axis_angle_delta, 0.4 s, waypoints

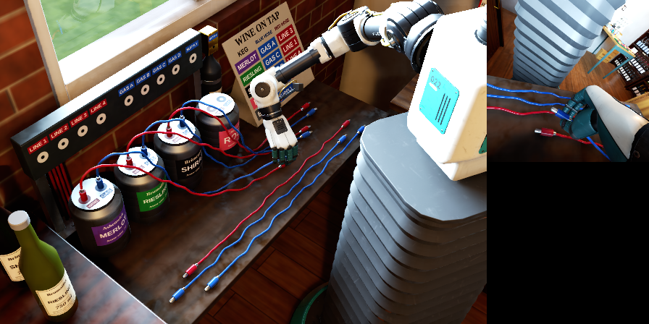R 184 -380 72, -9 -1 -100, -7 100 0, 8, tips 16 36 124, 21 61 126, 4 58 125, -13 55 123, -28 55 109. Base. Camera 710 596 1187, -26 -65 -72, -93 36 1

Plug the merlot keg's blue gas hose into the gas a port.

position: 0.0 0.1 0.2; rotation: 0.47 -0.20 -0.86 0.2; gripper: 0.0; thumb: 0.1 1.8 -0.6; index: -0.1 -1.3 -0.4; middle: 0.1 -0.6 -0.2; ring: 0.1 -0.3 -0.1; little: 0.0 0.0 0.0
base: 0.0 0.0 0.0
